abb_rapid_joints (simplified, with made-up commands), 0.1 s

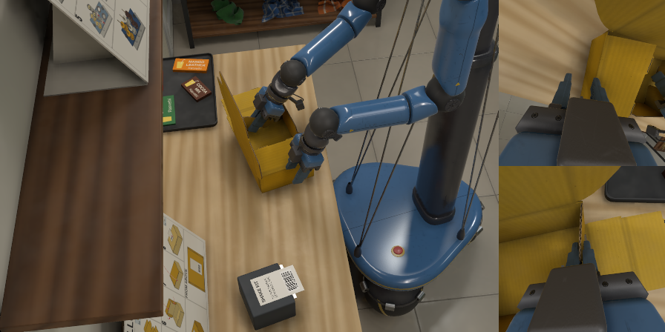R joints -25 -2 82 -21 -49 32, 515 -79 27, 60 -2 -80, 2 -100 4, 9. L joints -2 -7 103 7 -76 8, 462 173 81, 33 -13 -94, 7 -98 16, 39. Torso joints 845. Base. Camera 790 1289 1580, -11 -61 -78, -96 28 -8
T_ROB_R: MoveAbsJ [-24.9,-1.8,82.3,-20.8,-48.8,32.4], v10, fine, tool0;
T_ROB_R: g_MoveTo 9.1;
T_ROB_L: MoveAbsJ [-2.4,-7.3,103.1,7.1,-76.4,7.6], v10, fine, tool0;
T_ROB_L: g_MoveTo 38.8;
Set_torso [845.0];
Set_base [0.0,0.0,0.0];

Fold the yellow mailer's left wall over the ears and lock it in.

T_ROB_R: MoveAbsJ [-22.8,-2.5,81.7,-17.5,-45.3,28.0], v150, fine, tool0;
T_ROB_R: g_MoveTo 1.3;
T_ROB_L: MoveAbsJ [2.0,-5.9,101.3,14.1,-78.1,3.9], v300, fine, tool0;
T_ROB_L: g_MoveTo 44.6;
Set_base [0.2,-0.1,0.0];
